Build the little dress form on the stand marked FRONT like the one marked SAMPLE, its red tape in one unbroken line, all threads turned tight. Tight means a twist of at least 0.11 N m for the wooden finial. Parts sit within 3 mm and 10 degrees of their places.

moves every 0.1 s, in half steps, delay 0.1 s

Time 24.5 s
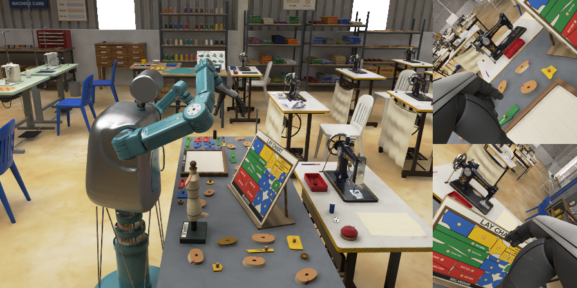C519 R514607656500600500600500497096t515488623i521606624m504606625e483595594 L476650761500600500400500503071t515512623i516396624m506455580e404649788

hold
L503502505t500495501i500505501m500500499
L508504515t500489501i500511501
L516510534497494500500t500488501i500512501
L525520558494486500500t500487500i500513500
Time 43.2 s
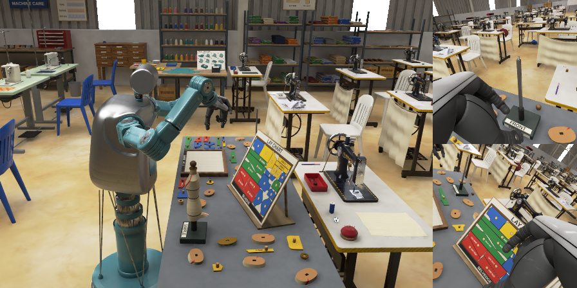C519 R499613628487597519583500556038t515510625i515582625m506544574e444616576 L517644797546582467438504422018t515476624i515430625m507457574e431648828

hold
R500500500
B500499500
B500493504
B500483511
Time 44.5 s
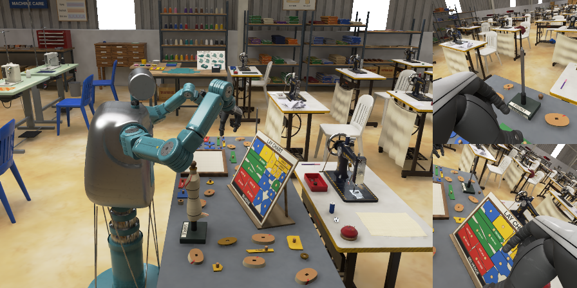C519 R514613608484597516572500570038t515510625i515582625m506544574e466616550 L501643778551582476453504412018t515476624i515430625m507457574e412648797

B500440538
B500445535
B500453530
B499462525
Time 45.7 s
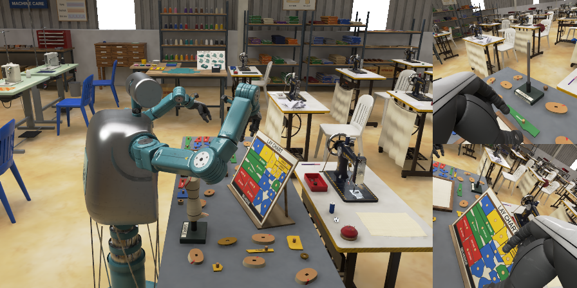C519 R529613594482597514559500580038t515510625i515582625m506544574e494616527 L489643760554582484467504406018t515476624i515430625m507457574e397648761

hold
R501512496
R501528490500498500500
R501552483502494501500
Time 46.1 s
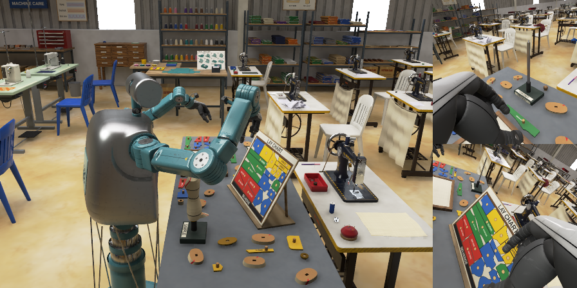C519 R530615594482597514559500581038t515510625i515582625m506544574e494617526 L489643760554582484467504406018t515476624i515430625m507457574e397648760

R502572476502488504500
R499590470505480507500
R497600469505474510500
R495600469507468511500
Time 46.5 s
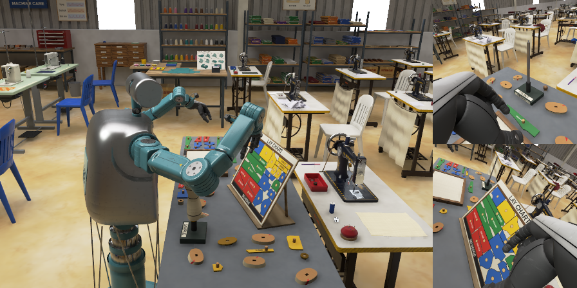C519 R530628589478597514552500585038t515510625i515582625m506544574e488623520 L489643760554582484467504406018t515476624i515430625m507457574e397648760

R494598474507464514500
R492598475505462515500
R489598475504458514500
R487596476503456515500
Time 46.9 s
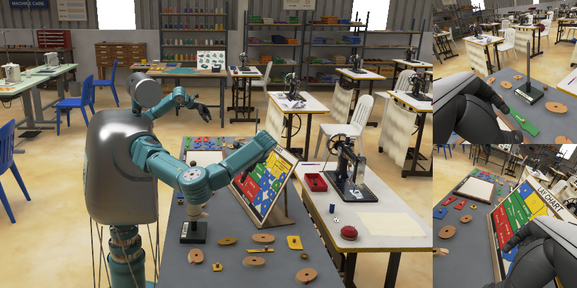C519 R527652582464593510525499597038t515510625i515582625m506544574e484628516 L489643760554582484467504406018t515476624i515430625m507457574e397648760

R487594478501456517500e525526524
R486596480500456516500
R484594479500454516500
R480596478497456516500
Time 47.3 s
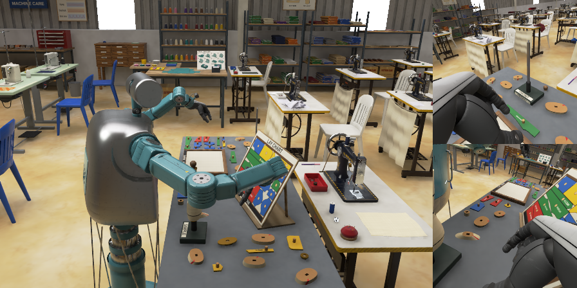C519 R524672577452588498493499600038t515510625i515583625m506544574e489634521 L489643760554582484467504406018t515476624i515430625m507457574e397648760

R478598479496458515500
R481594482495466512500
R482584484496476507500
R486562488497486503500
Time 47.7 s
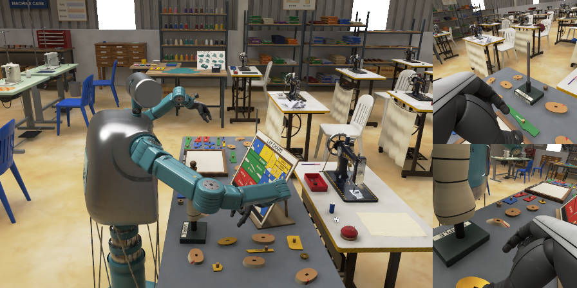C519 R519692572446582482466499594038t515510625i515583625m506544574e494643528 L489643760554582484467504406018t515476624i515430625m507457574e398648760

R492540494
R500518497
R500506500
hold
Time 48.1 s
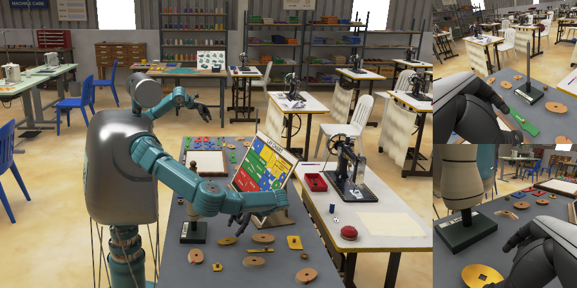C519 R518699571446582479462499593038t515510625i515583625m506544574e494647530 L489643760554582484467504406018t515476624i515430625m507457574e398648760

hold
R493504496
R485510490500502500500
R478518486
R476526485
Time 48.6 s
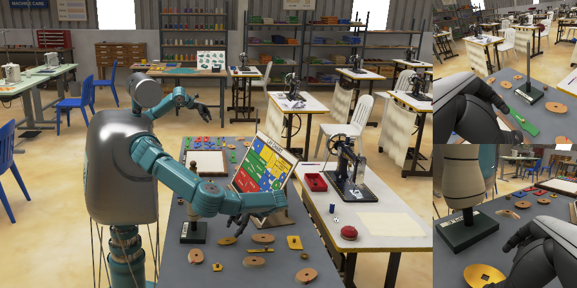C519 R516701570446582479463499593038t515510625i515583625m506544574e493647529 L489643760554582484467504406018t515476624i515430625m507457574e398648760

R481534489e492498491
R491536492e497502500
R497528497
R500522500
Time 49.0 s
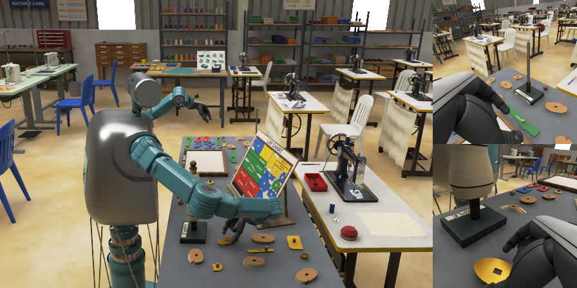C519 R512707568446582480463499593038t515510625i515583625m506544574e491647527 L489643760554582484467504406018t515476624i515430625m507457574e397648760

R500512500
hold
hold
Rt500502500i500497500
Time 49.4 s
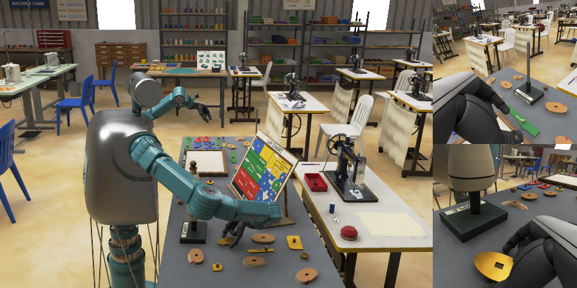C519 R512710568446582480463499593038t515510625i515583625m506544574e491648528 L489643760554582484467504406018t515476624i515430625m507457574e397647760

Rt500504500i500495500
Rt500504500i500495500
Rt500504500i500495500
Rt500504500i500495500
Rt500504500i500495500
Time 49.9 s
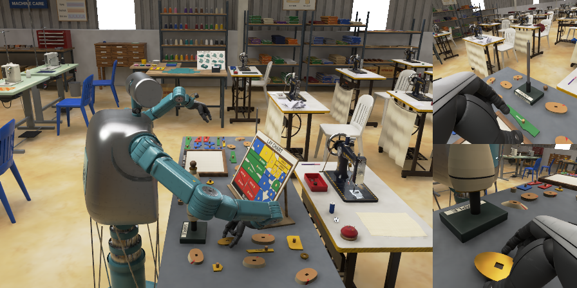C519 R512710568446582480463499593031t515514625i515577625m506544574e491648528 L489643760554582484467504406018t515476624i515430625m507457574e397647760

Rt500504500i500495500
Rt500505500i500499500
Rt500503499i500497499
Rt500507499i501492499m500500498
Rt500510498i501487498m500500497
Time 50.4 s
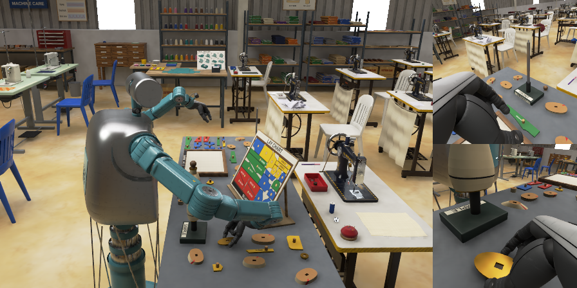C519 R512710568446582480463499593026t516518625i515574625m506544574e491648528 L489643760554582484467504406018t515476624i515430625m507457574e397647760

Rt500511498m500500497
Rt501513498i501487498m500500497
Rm500500497
Rm500500497
Rm500500497
hold
R500498500m500500497
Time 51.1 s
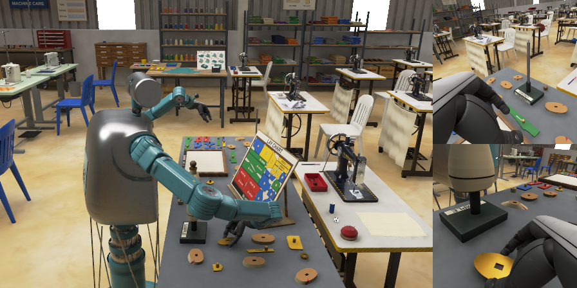C519 R512710568446582480463499593025t515518624i515572626m506544567e491648528 L489643760554582484467504406018t515476624i515430625m507457574e397647760

R500490500
R503476500500502500500
R504454498501506498500m500501498
R505434497501514498500
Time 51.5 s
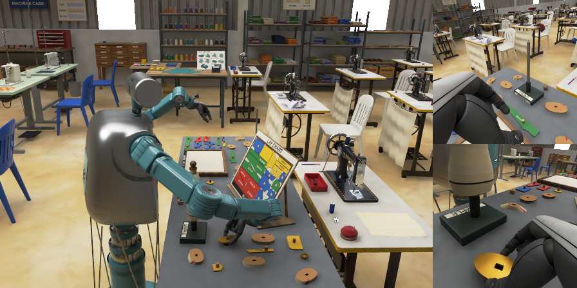C519 R512708568446582480464499593025t515518624i515572626m506544565e491647527 L489643760554582484467504406018t515476624i515430625m507457574e397647760

R508416494500526497500
R512404492500538497500
R513402490503546497500
R512406489503550497500
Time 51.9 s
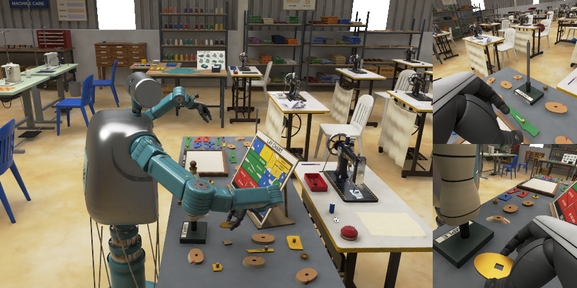C519 R515688567445583492485500599025t515518624i515572626m506545563e486639519 L489643760554582484467504406018t515476624i515430625m507457574e397647760

R512410489500552497500
R512412489500554497500
R513416490500554497500
R513418488500554497500
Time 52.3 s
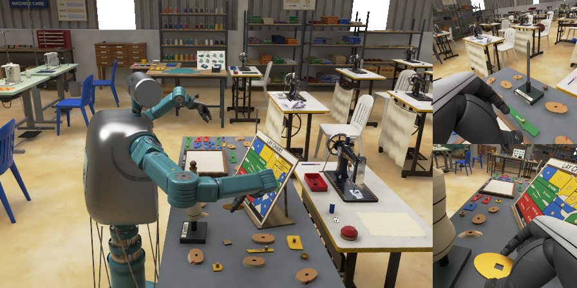C519 R517669565449585513524499597025t515518624i515572626m506545563e475628510 L489643760554582484467504406018t515476624i515430625m507457574e397647760

R513420488501554498500
R513422488501556498500e440464478
R513422488501556498500
R513424488498554499500
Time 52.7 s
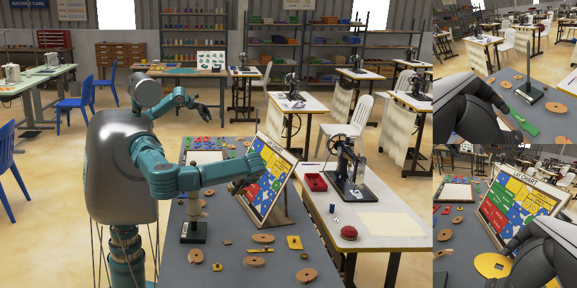C519 R521652564459586532560499580025t515518624i515572626m506545563e462619505 L489643760554582484467504406018t515476624i515430625m507457574e397647760

R513426488500554500500
R516428487500556500500
R517432486500556500500
R517436486502554501500
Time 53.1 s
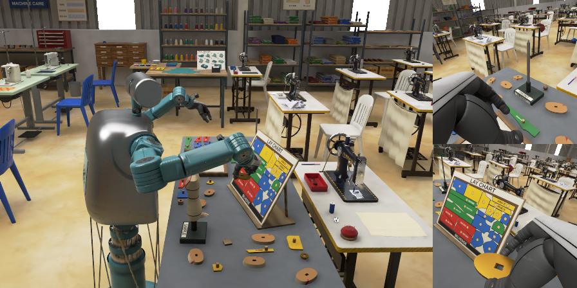C519 R524637561475586545587499550025t515518624i515572626m506545563e451613502 L489643760554582484467504406018t515476624i515430625m507457574e397648760

R519444484503548500500
R519458484501538498500
R519476484500526500500
R516492487502514501500
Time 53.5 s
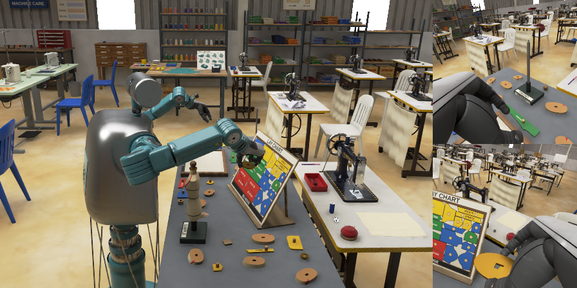C519 R528627559490586551598499522025t515518624i515572626m506545563e445607503 L489643760554582484467504406018t515476624i515430625m507457574e397648760

R509498492
R504500495500502500500
hold
hold
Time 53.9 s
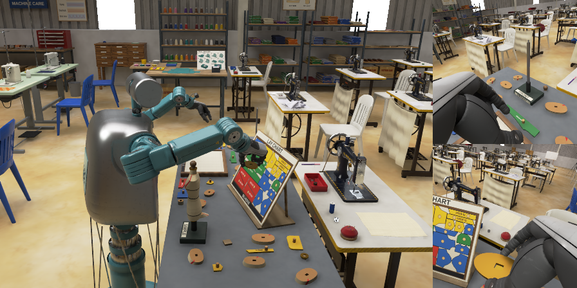C519 R531626557493585552599499515025t515518624i515572626m506545563e445606503 L489643760554582484467504406018t515476624i515430625m507457574e397648760

B500501500
B502504502
B504509506
B507515511
R500498506 B510522516
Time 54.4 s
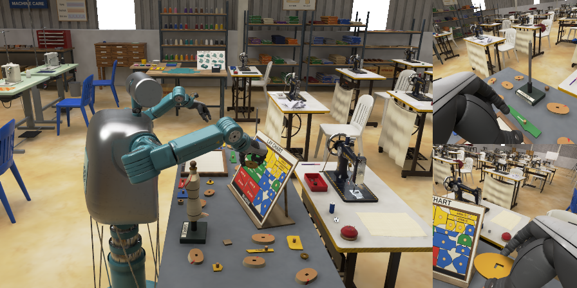C519 R531626559492585552599499516025t515518624i515572626m506545563e446606505 L488643762555582485468504405018t515476624i515430625m507457574e396648762

B513529520
B516535524
B518540528
B520545531
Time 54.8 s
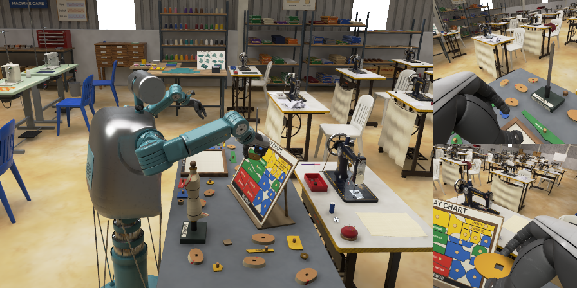C519 R536626581489585551598499522025t515518624i515572626m506545563e454606522 L481643781555582488474504404018t515476624i515430625m507457574e389648775

B521549534
B523553537
B524557540
B526561542
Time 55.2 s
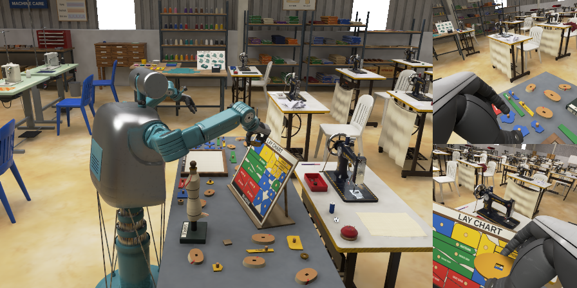C519 R540626618484585550595499532025t515518624i515572626m506545563e465606551 L465643812556582494484504401018t515476624i515430625m507457574e374648797

B527563544
B527564545
B527565546
B528566546
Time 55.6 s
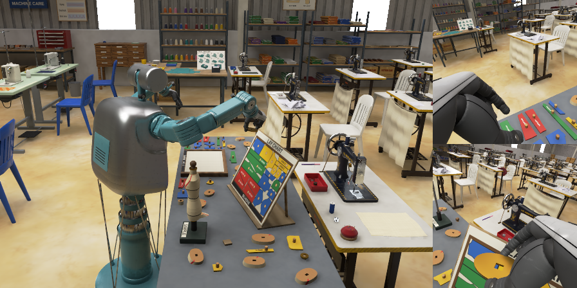C519 R540626667477585547590499544025t515518624i515572626m506545563e475606590 L440643849557582501497504400018t515476624i515430625m507457574e352648822

B528566546
B528565545
B527564544
B526561543
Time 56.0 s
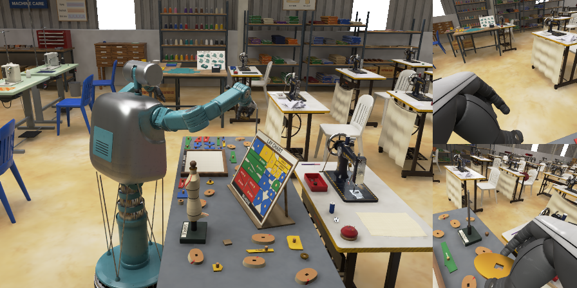C519 R533626718471585543583499556025t515518624i515572626m506545563e479606633 L408643884556582509511503401018t515476624i515430625m507457574e325648845

B525558541
R500500497 B523554538
B522551535
B520546532
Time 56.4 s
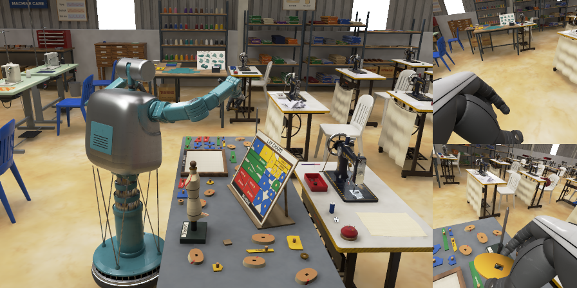C519 R520626763466585539575499566025t515518624i515572626m506545563e477606671 L376643911554582516523503403018t515476624i515430625m507457574e298648862

B518541529
B516536525
B514530521
B511523517
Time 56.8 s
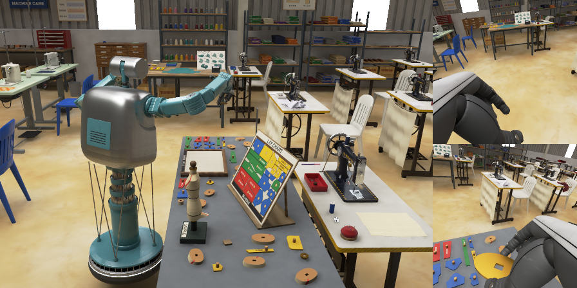C519 R508626793463585536569499573025t515518624i515572626m506545563e473606698 L351643928553582521532503405018t515476624i515430625m507457574e278648872

B508517513
B505511508
hold
hold
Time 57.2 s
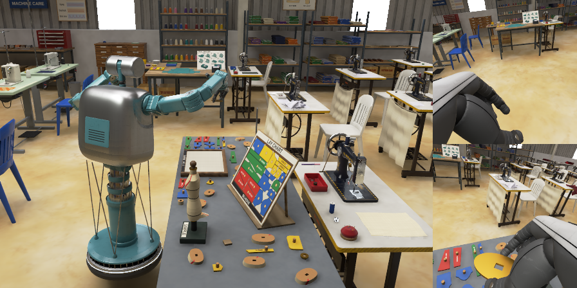C519 R502626806461585535566499575025t515518624i515572626m506545563e471606710 L340643935552582523536503407018t515476624i515430625m507457574e268648876

hold
hold
hold
hold
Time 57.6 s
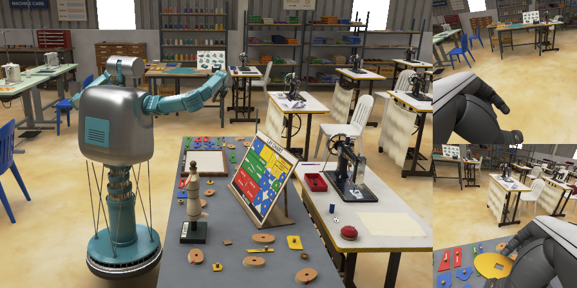C519 R502626806461585535566499575025t515518624i515572626m506545563e471606710 L339643935552582523536504407018t515476624i515430625m507457574e268648876

hold
R509500502
R519500506
R536502510500504500500
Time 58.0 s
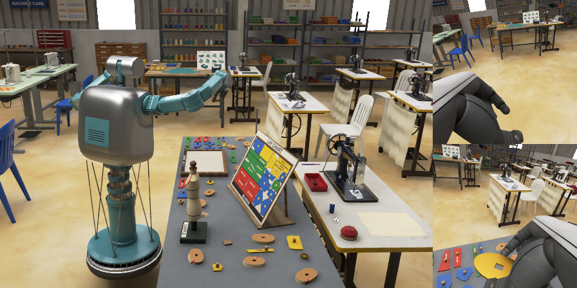C519 R502626806461585535566499575025t515518624i515572626m506545563e471606711 L339643935552582523536504407018t515476624i515430625m507457574e268648876

R555502510500510500500
R573502510502518501500
R584502509502528501500
R590502505502536501500
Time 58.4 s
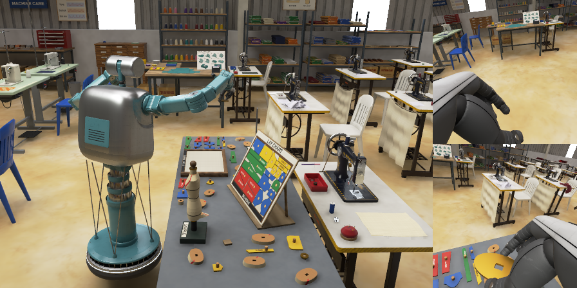C519 R513626809463585538571499571025t515518624i515572626m506545563e476609715 L339643935552582523536504407018t515476624i515430625m507457574e268648876

R589502500503540500500
R576502497501536498500
R560502494501530498500
R546500495501526498500
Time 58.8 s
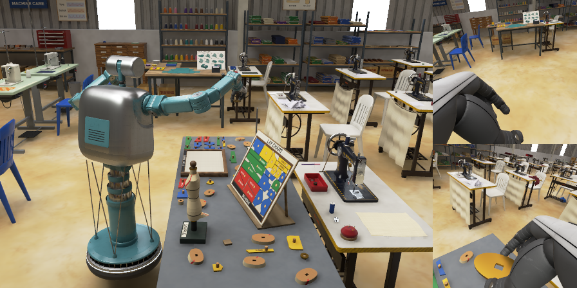C519 R532627809473584547586499550025t515518624i515572626m506545563e480610720 L339643935552582523536504407018t515476624i515430625m507457574e268648876

R536498494503522500500
R521500497
R507500501500504500500
hold
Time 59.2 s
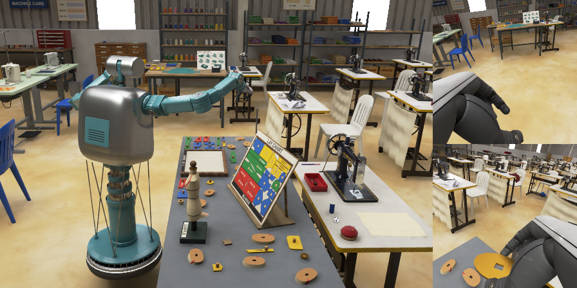C519 R540627808480584551593499537025t515518624i515572626m506545563e481611722 L339643935552582523536504407018t515476624i515430625m507457574e268648876

hold
R515500495500508500500
R530500489501516498500
R543502484503524500500
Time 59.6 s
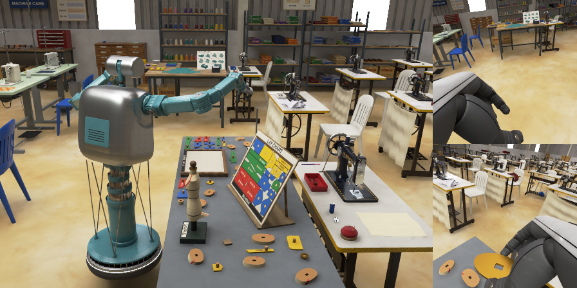C519 R541627808481584551594499535025t515518624i515572626m506545563e481611722 L339643935552582523536504407018t515476624i515430625m507457574e268648876

R551502480503528500500
R568502479503534500500
R579504481503538500500e521518531
R574508484502530501500e518506534
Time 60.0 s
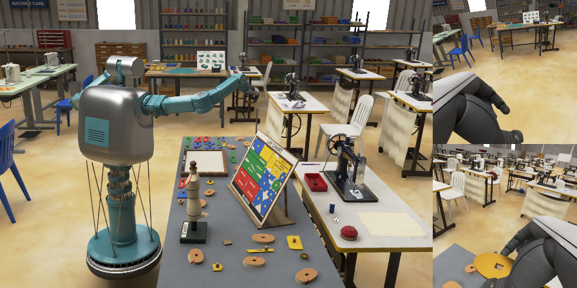C519 R552627804492583556599499515025t515518624i515572626m506545563e483612724 L339643935552582523536504407018t515476624i515430625m507457574e268648876

R560508488500518500500e508486525
R539504494
R520502498501502498500
R508504499
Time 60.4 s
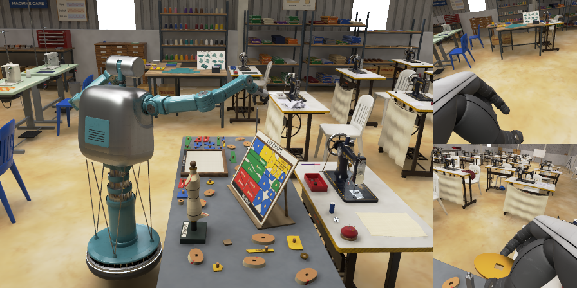C519 R565629802500582557600499501025t515518624i515572626m506545563e485610730 L339643935552582523536504407018t515476624i515430625m507457574e268647876

hold
hold
R500498500
hold
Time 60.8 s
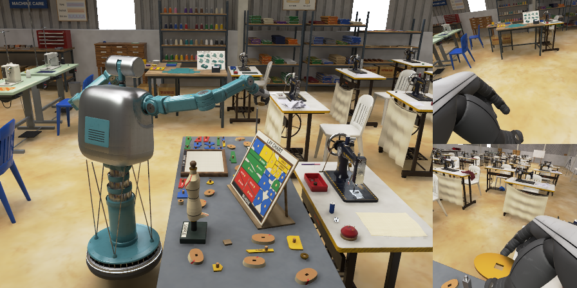C519 R567629802501582557600499500025t515518624i515572626m506545563e486610731 L339643935552582523536504407018t515476624i515430625m507457574e268647876

hold
R496502507
R493506518
R488510529
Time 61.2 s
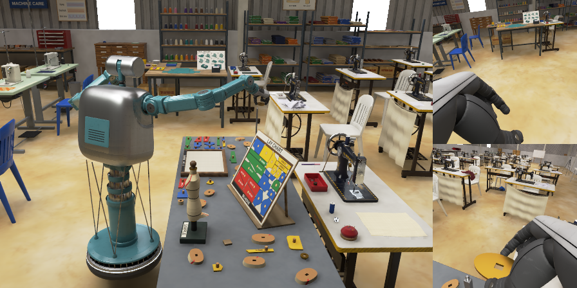C519 R566630803501582557600499500025t515518624i515572626m506545563e486610731 L339643935552582523536504407018t515476624i515430625m507457574e268647876

R486514538501502498500
R485518540
R485520537
R489516528
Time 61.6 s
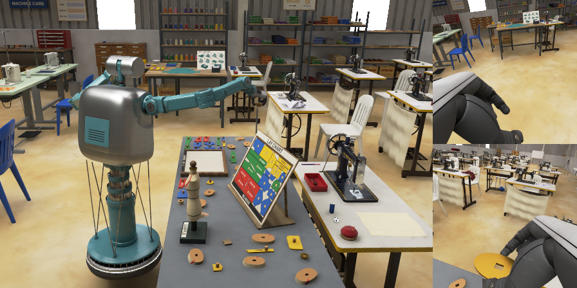C519 R563633810502582558600498499025t515518624i515572626m506545563e486608732 L339643935552582523536504407018t515476624i515430625m507457574e268647876

R493512518501500498500
R496510507
R499510502
R500510500
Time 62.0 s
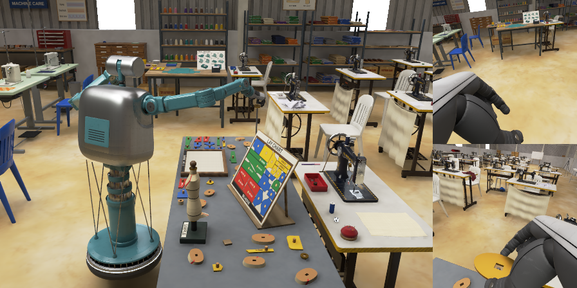C519 R562636814502581558600498499025t515518624i515572626m506545563e486607733 L339643935552582523536504407018t515476624i515430625m507457574e268647876

R500514500
R500516500
R500520500
R501530498
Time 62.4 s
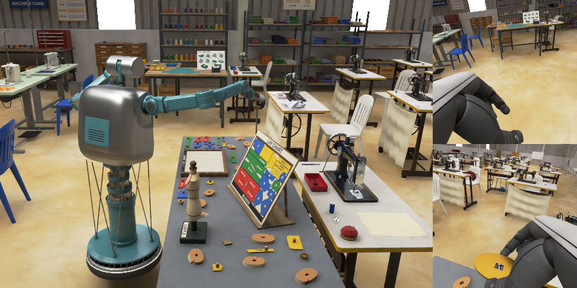C519 R562639814502581558600498499025t515518624i515572626m506545563e486609733 L339643935552582523536504407018t515476624i515430625m507457574e268647876

R500544500
R500564500
R500580500
R500590500
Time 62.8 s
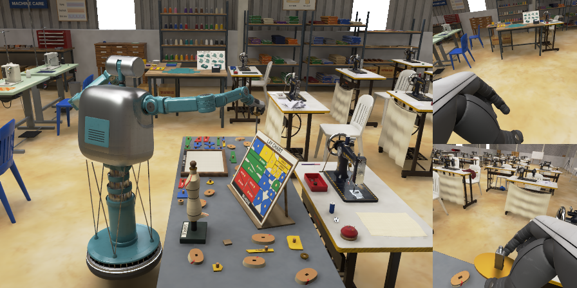C519 R562650814502581558600498499025t515518624i515572626m506545563e487614732 L339643935552582523536504407018t515476624i515430625m507457574e268647876

R498594499
R498594499
R500592500
R501588498
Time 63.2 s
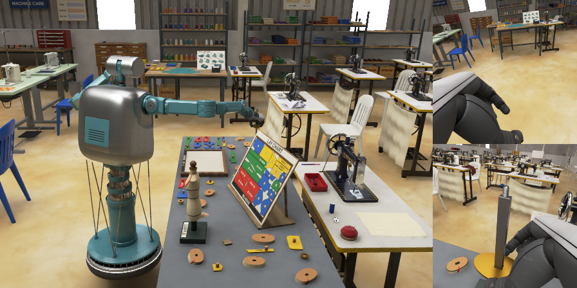C519 R562670814502581558600498499025t516519624i515572626m506545563e488621732 L339643935552582523536504407018t515476624i515430625m507457574e268647876

R500582500t501512498i502486496
R500568500
R500554500
R500538500
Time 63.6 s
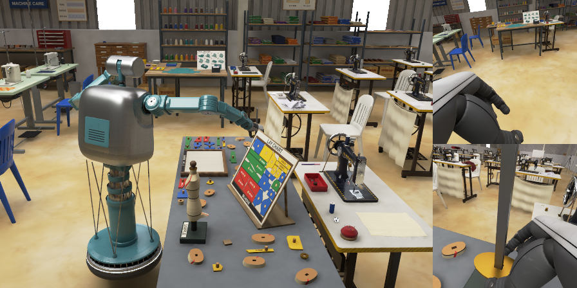C519 R562686814502581558600498499025t516519624i515572625m506545563e490618738 L339643935552582523536504407018t515476624i515430625m507457574e268647876

R498524499t500509499i501490498
R500510500t500503500i500496500
R500502500t500499500i500501500
Rt500498500
